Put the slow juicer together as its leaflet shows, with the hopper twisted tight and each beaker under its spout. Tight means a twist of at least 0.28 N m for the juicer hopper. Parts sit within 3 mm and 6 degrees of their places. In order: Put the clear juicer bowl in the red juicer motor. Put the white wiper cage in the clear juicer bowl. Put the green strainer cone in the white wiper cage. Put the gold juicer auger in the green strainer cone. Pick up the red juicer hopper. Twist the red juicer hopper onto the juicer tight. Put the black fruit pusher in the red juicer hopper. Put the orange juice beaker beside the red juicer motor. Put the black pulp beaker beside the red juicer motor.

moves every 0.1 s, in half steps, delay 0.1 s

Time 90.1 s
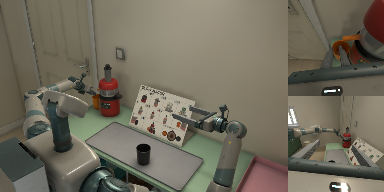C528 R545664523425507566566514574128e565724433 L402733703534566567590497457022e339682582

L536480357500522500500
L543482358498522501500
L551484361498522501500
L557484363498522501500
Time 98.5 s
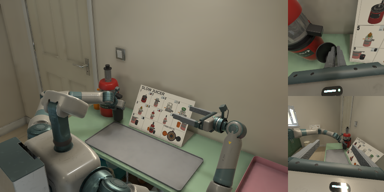C528 R545664523425507566566514573128e565724433 L462738658527567569593502462008e361685590

hold
hold
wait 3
L503496496
hold
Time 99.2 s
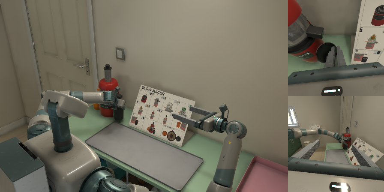C528 R545664523425507566566514573128e565724433 L462739660527567569593502463008e362685590

hold
hold
L512500516499500503500
L525504535
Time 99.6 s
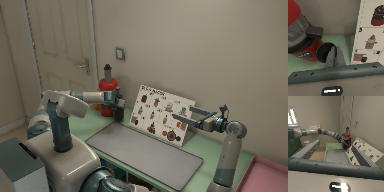C528 R545664523425507566566514573128e565724433 L463739660527567569593502463008e363685590

L537512549
L537518549
L525524535500500500500
L513522518
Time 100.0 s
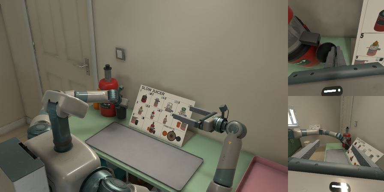C528 R545664523425507566566514573128e565724433 L468741668526568569593502463008e370686592

L503516505
hold
hold
hold
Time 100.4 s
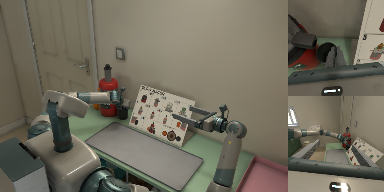C528 R545664523425507566566514573128e565724433 L469744670526568569593502462008e373688592

L501498497500500500514
hold
hold
hold
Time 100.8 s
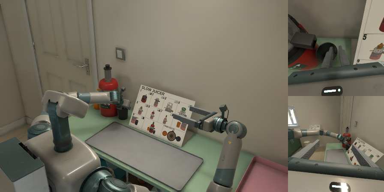C528 R545664523425507566566514573128e565724433 L470744670526568569593502462022e373688592

L498492496
L498474496
L499452494
L497442470
L492442442500500500513e482472500
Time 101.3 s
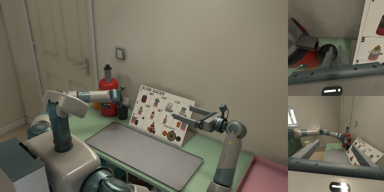C528 R545664523425507566566514573128e565724433 L469740670526568569593502462022e373687592

L477450418
L458456407500500500533
L440456411
L430448422498500501503
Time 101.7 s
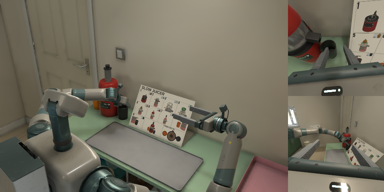C528 R545664523425507566566514574128e565724433 L465732656526568569593502462057e366683591

L431442438
L437442450
L452450463
L466462474
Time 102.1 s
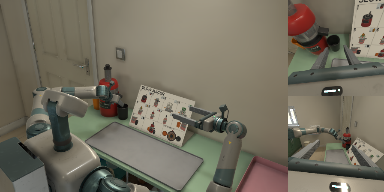C528 R545664523425507566566514573128e565724433 L454722646526568568593502462060e353680588

L482476484
hold
hold
hold
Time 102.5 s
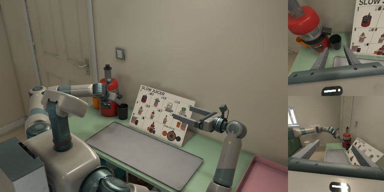C528 R545664523425507566566514573128e565724433 L451719644526568568593502462060e349678587

hold
hold
hold
hold
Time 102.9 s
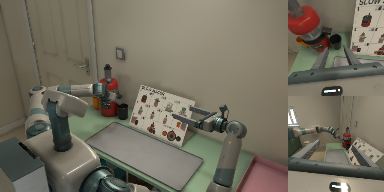C528 R545664523425507566566514573128e565724433 L451719644526568568593502462060e349678587

hold
hold
hold
hold
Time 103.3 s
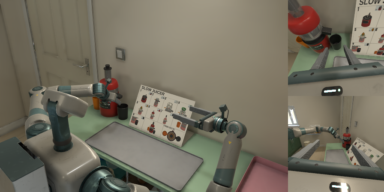C528 R545664523425507566566514573128e565724433 L451719644526568568593502462060e349678587

done
